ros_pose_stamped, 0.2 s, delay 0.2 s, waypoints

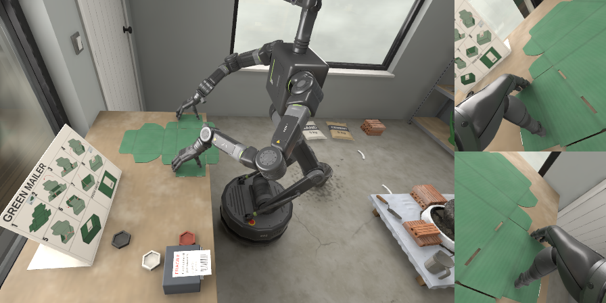R 488 -187 815, -1 0 -100, 100 1 -1, 96, tips 15 -12 123, 21 106 124, 4 109 125, -13 107 122, -28 104 102. L 484 219 815, -2 0 -100, -100 -1 2, 96, tips 15 12 123, 21 -106 124, 4 -108 125, -13 -107 122, -28 -104 102. Base. Camera 448 1030 1624, -13 -74 -66, -99 10 9
right_pose: {position: {x: 0.4883, y: -0.1871, z: 0.8147}, orientation: {x: -0.704, y: -0.711, z: 0.006, w: 0.004}}
right_gripper: {position: 0.0960}
right_thumb: {thumb_x: 0.0150, thumb_y: -0.0121, thumb_z: 0.1230}
right_index: {index_x: 0.0211, index_y: 0.1064, index_z: 0.1240}
right_middle: {middle_x: 0.0037, middle_y: 0.1087, middle_z: 0.1251}
right_ring: {ring_x: -0.0125, ring_y: 0.1068, ring_z: 0.1216}
right_little: {little_x: -0.0282, little_y: 0.1044, little_z: 0.1022}
left_pose: {position: {x: 0.4841, y: 0.2187, z: 0.8150}, orientation: {x: 0.710, y: -0.704, z: -0.004, w: 0.007}}
left_gripper: {position: 0.0960}
left_thumb: {thumb_x: 0.0151, thumb_y: 0.0121, thumb_z: 0.1230}
left_index: {index_x: 0.0211, index_y: -0.1064, index_z: 0.1240}
left_middle: {middle_x: 0.0039, middle_y: -0.1077, middle_z: 0.1251}
left_ring: {ring_x: -0.0125, ring_y: -0.1069, ring_z: 0.1215}
left_little: {little_x: -0.0281, little_y: -0.1044, little_z: 0.1022}
base: {forward: 0.0000, left: 0.0000, turn_left: 0.000}

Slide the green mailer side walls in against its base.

right_pose: {position: {x: 0.4341, y: -0.1878, z: 0.8109}, orientation: {x: -0.709, y: -0.705, z: 0.014, w: 0.010}}
right_thumb: {thumb_x: 0.0149, thumb_y: -0.0120, thumb_z: 0.1231}
right_index: {index_x: 0.0211, index_y: 0.1056, index_z: 0.1243}
right_middle: {middle_x: 0.0047, middle_y: 0.1007, middle_z: 0.1259}
right_ring: {ring_x: -0.0126, ring_y: 0.1067, ring_z: 0.1216}
right_little: {little_x: -0.0282, little_y: 0.1043, little_z: 0.1022}
left_pose: {position: {x: 0.4354, y: 0.2187, z: 0.8133}, orientation: {x: 0.705, y: -0.709, z: -0.011, w: 0.013}}
left_thumb: {thumb_x: 0.0151, thumb_y: 0.0120, thumb_z: 0.1231}
left_index: {index_x: 0.0211, index_y: -0.1057, index_z: 0.1242}
left_middle: {middle_x: 0.0039, middle_y: -0.1049, middle_z: 0.1258}
base: {forward: 0.0003, left: -0.0006, turn_left: 0.000}
